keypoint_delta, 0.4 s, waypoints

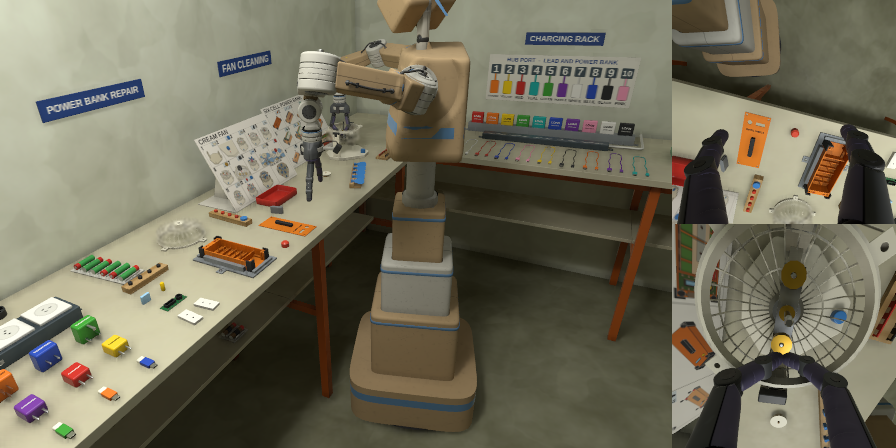R -2 619 2153, 0 100 0, 96 0 -27, 0, tips 0 -9 144, 0 5 144. L -85 538 1306, -1 100 0, -19 0 -98, 126, tips 0 75 146, 0 -74 147. Base. Camera 1587, -2 46 89, 100 4 0

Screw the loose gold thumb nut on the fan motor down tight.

R501501502486500503513500496t500492503i500508503 L500500500500500500500500500
